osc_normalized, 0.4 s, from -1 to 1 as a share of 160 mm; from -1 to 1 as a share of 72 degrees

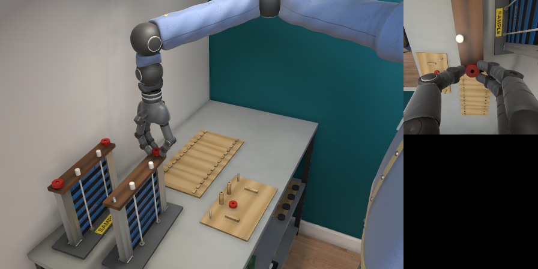R 805 -132 277, 0 0 -100, 100 -6 0, 22, tips 0 -22 177, 15 22 178, -15 22 178. Base. Camera 217 637 907, 41 -75 -52, -88 -47 -2

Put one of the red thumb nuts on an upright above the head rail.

[0.003, -0.003, -0.006, 0.000, -0.001, -0.027, 0.69, 0.000, -0.060, 0.015, 0.000, 0.056, 0.013, 0.000, 0.058, 0.015, 0.000, 0.000, 0.000]
